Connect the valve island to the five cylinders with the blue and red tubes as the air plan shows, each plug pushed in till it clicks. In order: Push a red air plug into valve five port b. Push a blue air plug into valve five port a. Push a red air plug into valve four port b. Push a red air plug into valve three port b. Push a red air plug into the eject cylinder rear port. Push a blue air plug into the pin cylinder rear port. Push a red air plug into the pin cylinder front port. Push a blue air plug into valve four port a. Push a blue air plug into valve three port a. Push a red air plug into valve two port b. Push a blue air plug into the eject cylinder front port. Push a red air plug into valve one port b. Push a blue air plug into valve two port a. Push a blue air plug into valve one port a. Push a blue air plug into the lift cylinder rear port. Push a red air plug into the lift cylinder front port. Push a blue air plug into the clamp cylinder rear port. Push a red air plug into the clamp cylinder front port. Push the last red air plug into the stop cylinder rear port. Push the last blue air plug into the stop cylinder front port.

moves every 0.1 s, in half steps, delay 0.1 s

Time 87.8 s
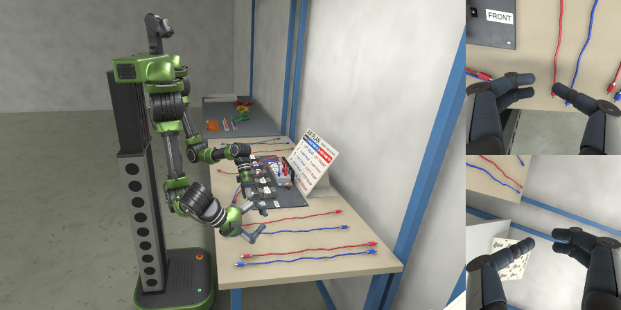C523 R528627422594517530503409542024t500479629i512520631m488520630e447646481 L517671511508600498517497402024t500521629i512480631m488480631e451641589

L461544452503492521500
L473530468502494514500
L483516483
hold
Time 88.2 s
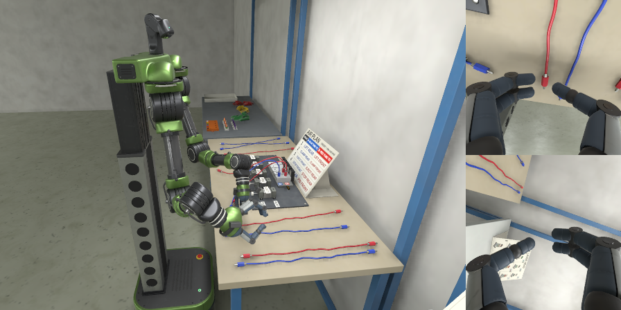C523 R528627422594517530503409542024t500479629i512520631m488520630e447646481 L510680501494600502522503402024t500521629i512480631m488480631e453638582

hold
hold
L497522503t500498500i500501500m500501500
L496548501t500498499i500502499m500502499
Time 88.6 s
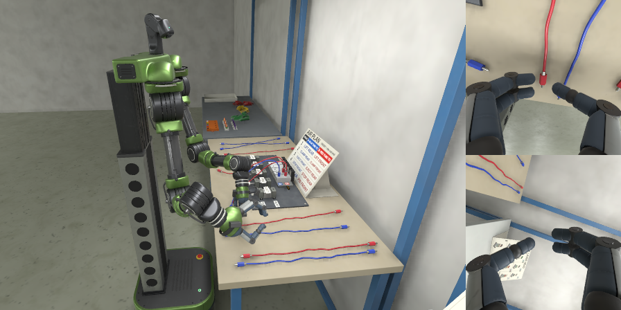C523 R528627422594517530503409542024t500479629i512520631m488520630e447646481 L509681500493600502522503403024t500521629i512480631m488480631e453638582

L494566500499500498500t500497500i500503500m500503500
L496566498t500498499i500502499m500502499
L497560500500500497500t500496498i500503499m500503499
L497550500t500499500i500501500m500501500
